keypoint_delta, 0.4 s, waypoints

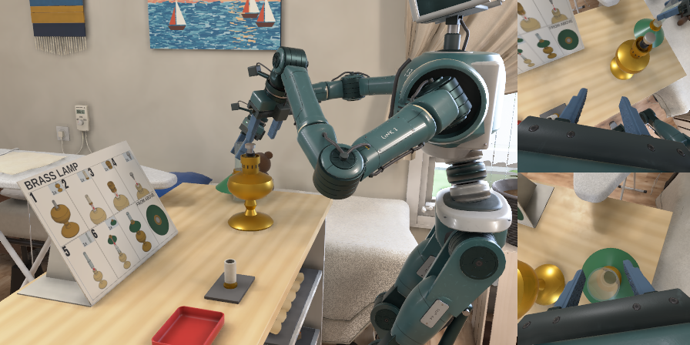R -74 401 1656, -51 85 -13, -25 0 97, 65. L 6 248 1220, -30 86 41, 81 1 58, 55. Base. Camera 566, 0 27 96, 100 0 0

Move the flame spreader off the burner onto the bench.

R508489503501500495499500504 L500500500 B500500500
